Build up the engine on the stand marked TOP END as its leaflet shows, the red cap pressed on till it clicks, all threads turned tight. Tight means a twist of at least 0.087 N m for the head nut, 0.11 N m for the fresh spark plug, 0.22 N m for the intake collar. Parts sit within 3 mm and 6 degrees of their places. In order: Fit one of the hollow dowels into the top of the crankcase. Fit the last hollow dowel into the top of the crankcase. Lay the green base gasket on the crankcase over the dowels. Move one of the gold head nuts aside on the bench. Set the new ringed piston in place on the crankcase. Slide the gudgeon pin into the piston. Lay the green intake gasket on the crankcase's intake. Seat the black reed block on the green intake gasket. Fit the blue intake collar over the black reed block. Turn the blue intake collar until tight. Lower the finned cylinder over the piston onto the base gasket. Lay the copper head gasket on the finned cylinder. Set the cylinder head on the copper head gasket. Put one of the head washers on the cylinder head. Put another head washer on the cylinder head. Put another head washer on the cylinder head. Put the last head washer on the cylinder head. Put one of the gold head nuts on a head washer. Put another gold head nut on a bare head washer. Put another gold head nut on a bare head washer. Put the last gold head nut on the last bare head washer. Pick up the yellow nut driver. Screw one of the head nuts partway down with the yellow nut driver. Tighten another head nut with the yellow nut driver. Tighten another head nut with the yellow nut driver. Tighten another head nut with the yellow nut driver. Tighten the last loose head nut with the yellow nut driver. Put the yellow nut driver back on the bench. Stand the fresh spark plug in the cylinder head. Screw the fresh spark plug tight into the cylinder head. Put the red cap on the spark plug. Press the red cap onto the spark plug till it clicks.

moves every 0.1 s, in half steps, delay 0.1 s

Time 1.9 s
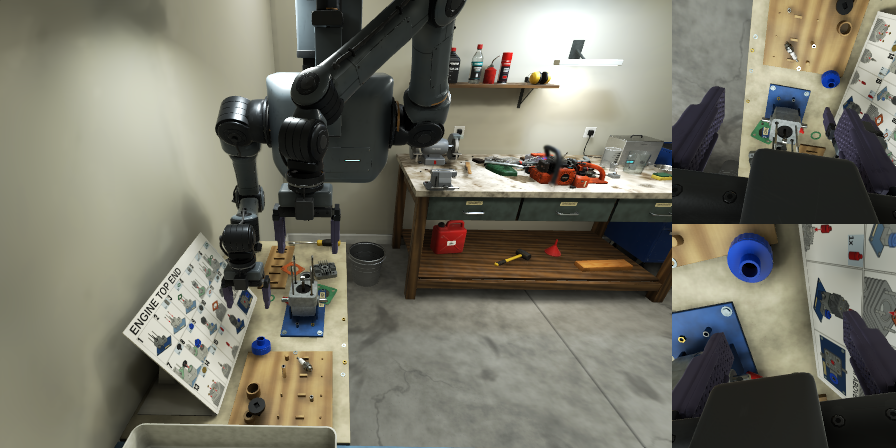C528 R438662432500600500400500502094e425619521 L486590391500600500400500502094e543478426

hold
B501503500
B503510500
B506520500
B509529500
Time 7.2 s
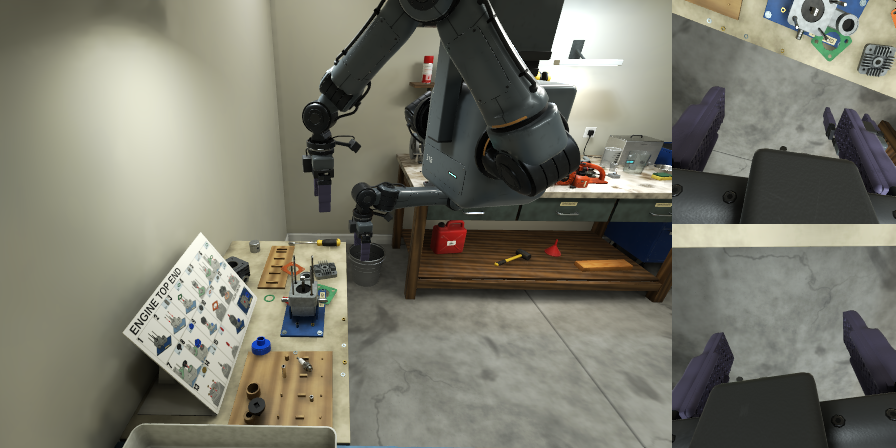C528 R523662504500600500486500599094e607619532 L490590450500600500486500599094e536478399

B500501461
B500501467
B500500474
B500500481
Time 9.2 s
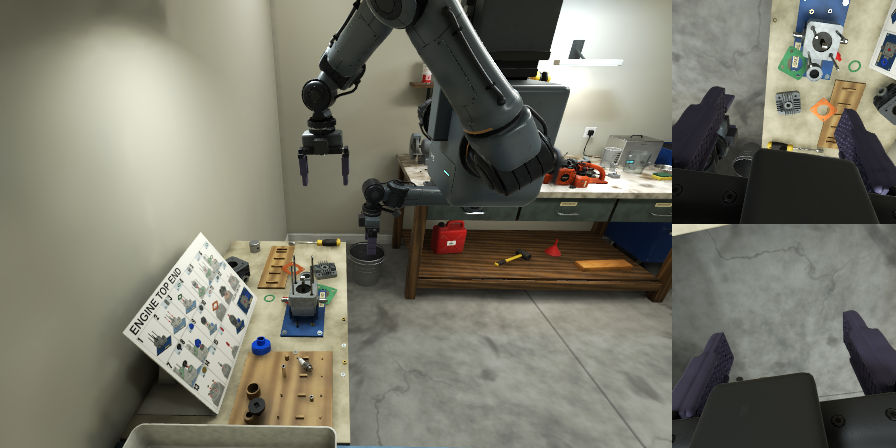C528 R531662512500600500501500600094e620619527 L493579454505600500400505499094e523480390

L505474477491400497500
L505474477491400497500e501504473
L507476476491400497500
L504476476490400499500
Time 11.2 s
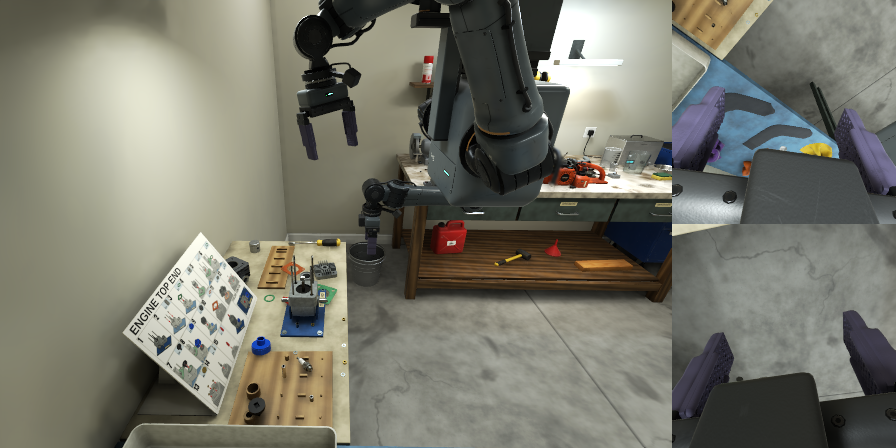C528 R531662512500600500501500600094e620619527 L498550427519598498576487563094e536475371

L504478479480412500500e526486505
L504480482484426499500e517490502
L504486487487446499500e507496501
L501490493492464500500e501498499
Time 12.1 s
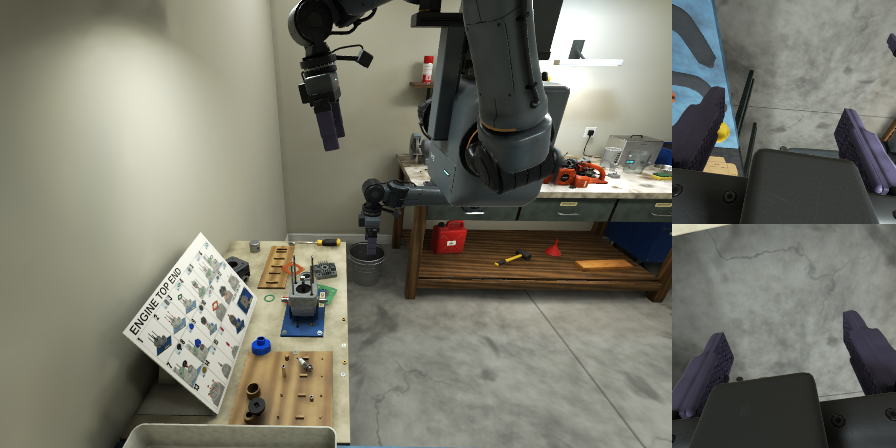C528 R531662512500600500501500600094e620618527 L499545423522598498513500599094e541472371

R499500499
R496500499500496500500
R494500497500494503500
R491500495500492503500
R489502495500490503500e492506506
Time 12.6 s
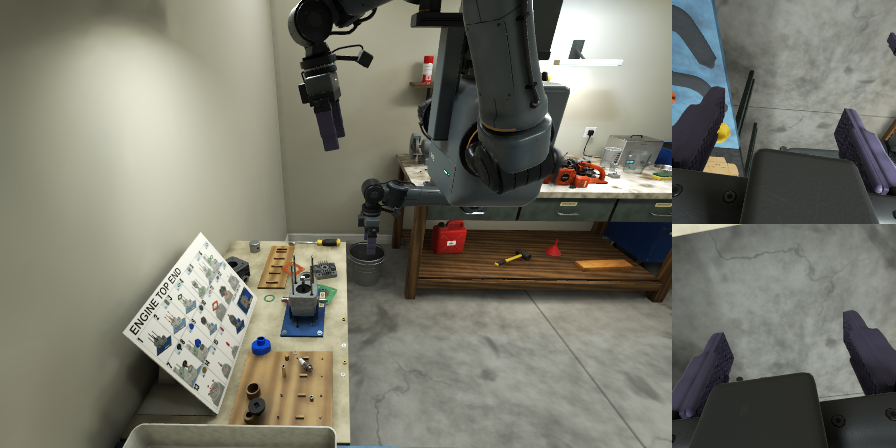C528 R531662512499600500498500600094e619619527 L499545423522598498513500599094e541472371

R484502493499488504500e489506506
R486500492499486504500e489506506
R481500491499484504500e486506506
R479500491500482506500
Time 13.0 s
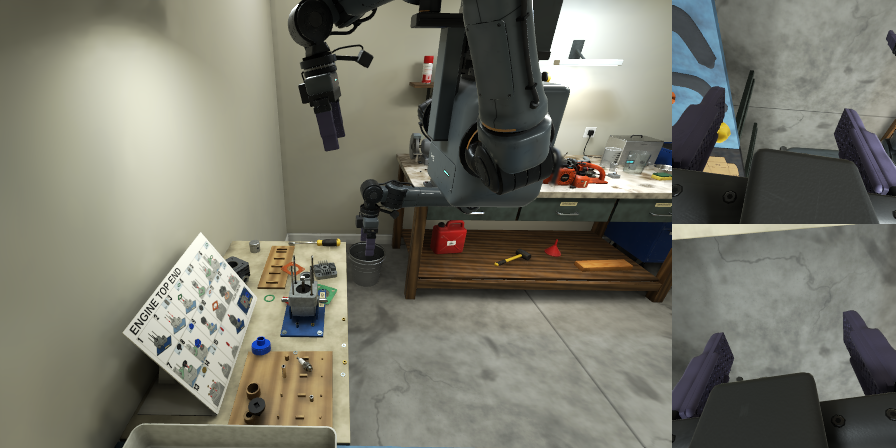C528 R528662510497600499489500599094e617620528 L499545423522598498514499599094e541472371

R477498489500480506500
R477498486502476507500e482508507
R474496486502474507500e481506515
R476494488502472507500e479506513
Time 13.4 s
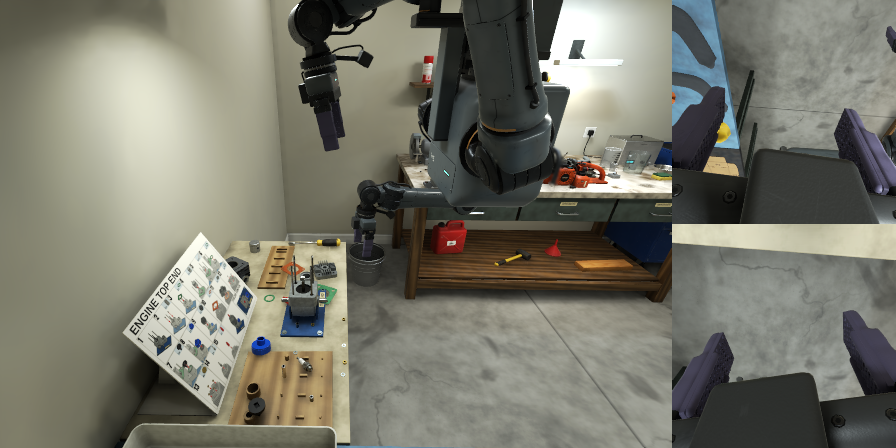C528 R523662508492600499474499597094e614621529 L499545423522598498514500599094e541472371

R473494485502470507500e480508509
R474492486503466508500e479508510
R474488486504464510500e478506512
R476486485506462508500e476506513
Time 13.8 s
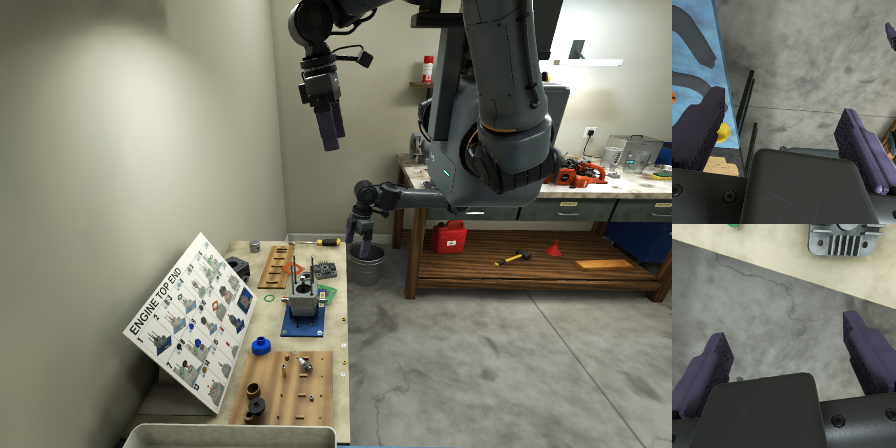C528 R517661505487599498452495588094e609623532 L499545423522598498514500599094e541472371

R474486484507460507500e473506511
R474484484507458507500e472506512
R476482485509454508500e473506513
R476480485510452510500e472504515
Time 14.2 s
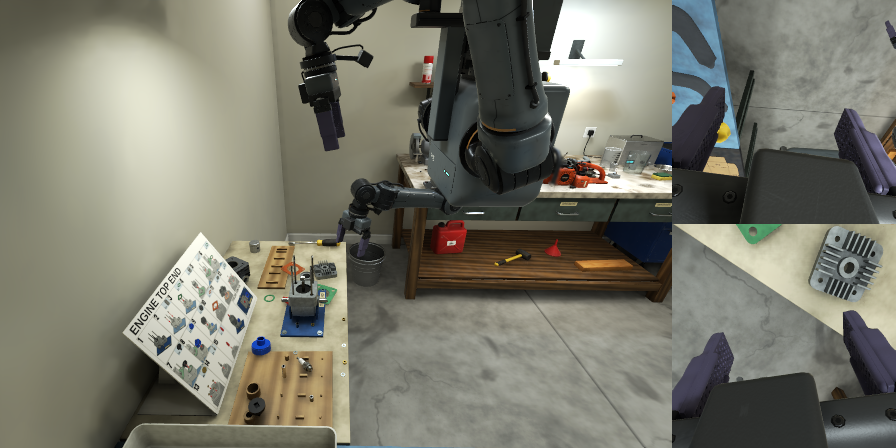C528 R511657501482598498428488569094e603624535 L499545423522598498513500599094e541472371

R474480484510452510500e472504515
R474480484513450510500e469504515
R474480484513448510500e468504516
R474478484516446510500e466502518
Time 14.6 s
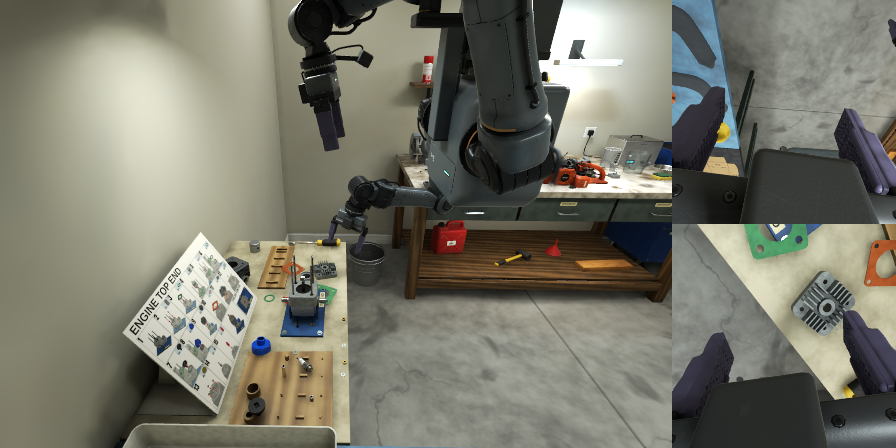C528 R506653498475597499410477536094e597625538 L499545423522598498514500599094e541472371

R476476485517444511500e466500518
R477478484519442509500e466500518
R478478485520442508500e464498518
R476476485521440509500e462498519
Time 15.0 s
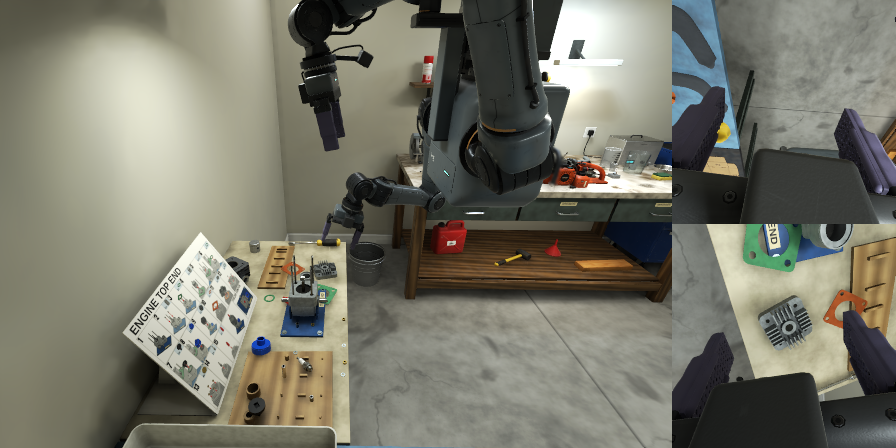C528 R501648494468595499405468492094e589625542 L499545423522598498514500599094e541472371

R477478486523438511500e464496521
R480478486526438511500e464496521
R480476486529438511500e461492521
R480476489530436509500e459490519
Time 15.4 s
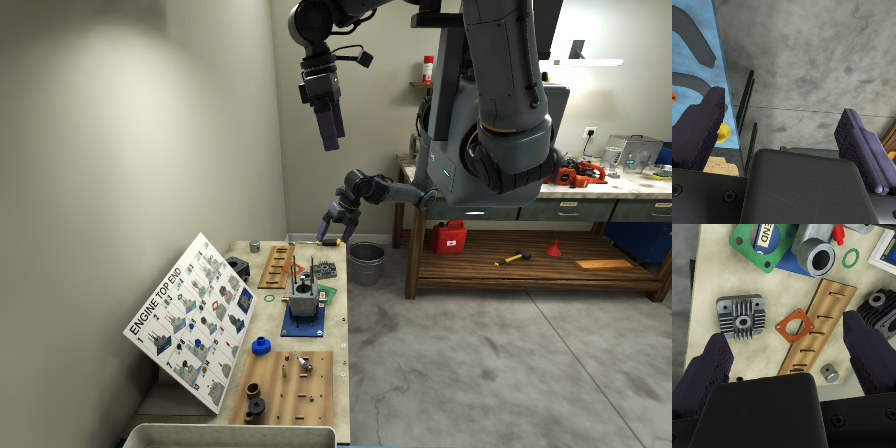C528 R496643491461592500423468445094e580625547 L499545423522598498514499599094e541472371

R481478491533436509500e461490521
R481480491536436509500e461488521
R481480493536434509500e459486522
R481478493537434508500e461484524
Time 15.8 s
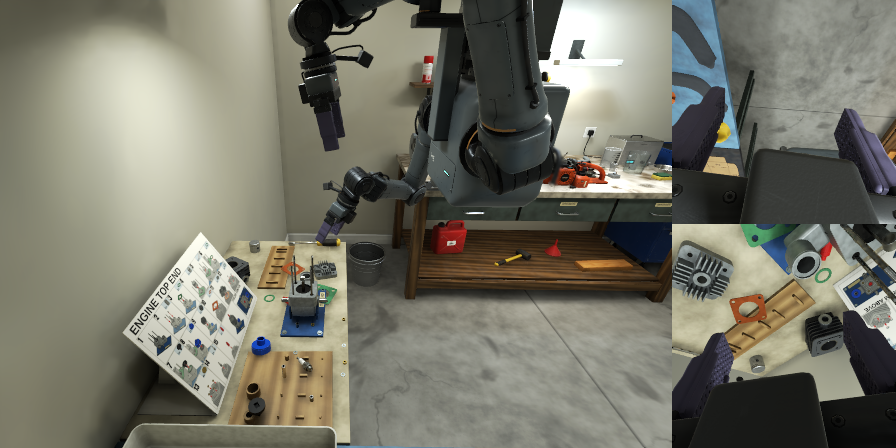C528 R491638489454589502461482410094e571622552 L499545423522598498513500599094e541472371

R484480496540434508500e459482522
R484482493545432507500e459480522
R491486489550426506500e458478521
R502496472557416504500e451476520
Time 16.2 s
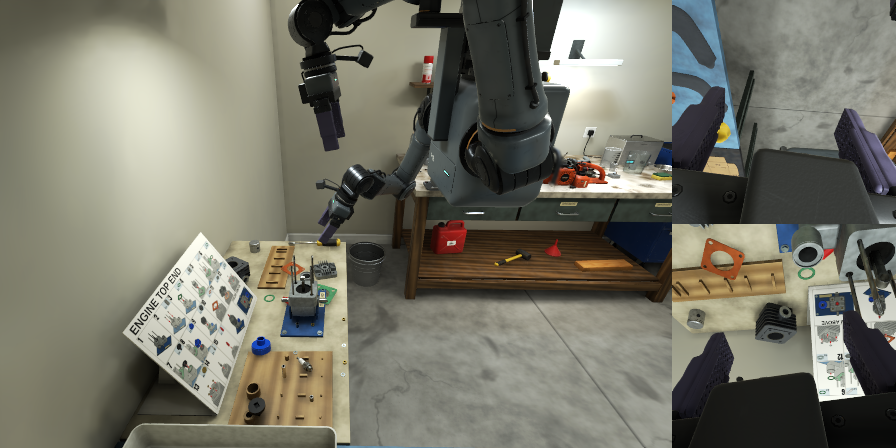C528 R488634488448585504511512401094e562618557 L499545423522598498514499599094e541472371

R524516449558412503500e448480508
R551538432555416500500e450486497
R569552430548424499500
R581558439545428499500
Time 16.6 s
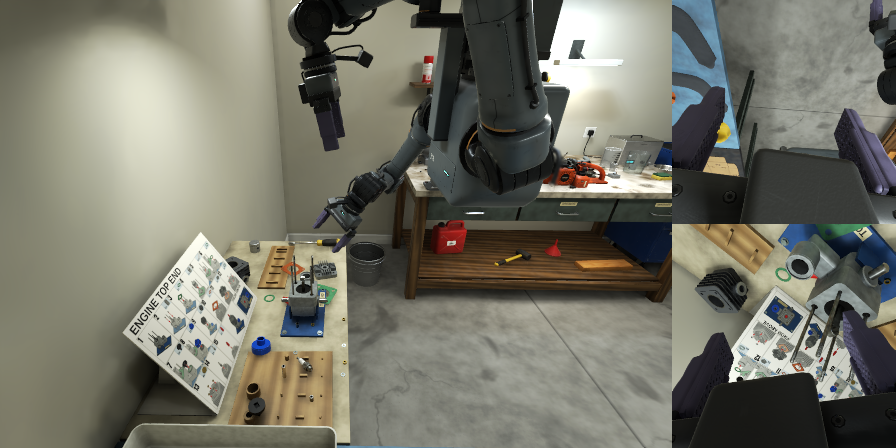C528 R493637478442581505564549441094e550613559 L499545423522598498514500599094e541472371

R585562454544428500500
R584564473544426500500
R583564491547426500500e471490487
R582566507548426502500e471490487
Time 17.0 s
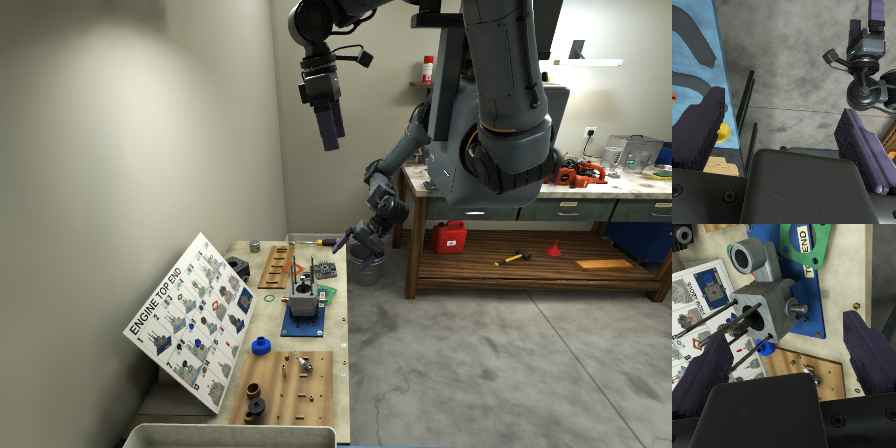C528 R510650468439579501579561503094e540610556 L499545423522598498514500599094e541472371

R577566524547426503500e464484488
R563560530534438499500e457476490
R541544515505470491500e454472487
R520522491477504484500e457474484
